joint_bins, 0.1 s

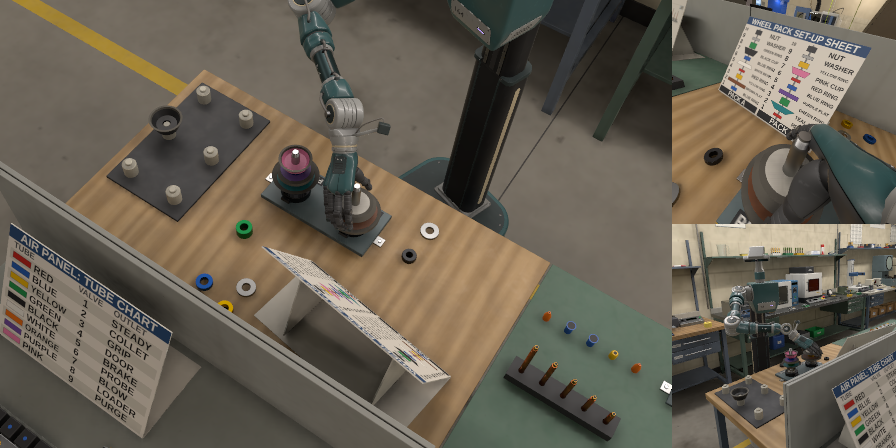R joints 62 23 -85 93 47 -39 57, 528 159 946, -13 41 -90, 86 50 10, 96, tips 15 -20 120, 21 112 121, 4 112 122, -12 113 119, -28 110 98. Torso joints 787. Base. Camera 1213 899 2506, -34 -40 -85, -80 60 4

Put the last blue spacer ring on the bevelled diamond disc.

128 128 128 129 128 127 129 255 128 128 128 128 128 128 128 128 128 128 128 128 128 128 128 128 128 128 128
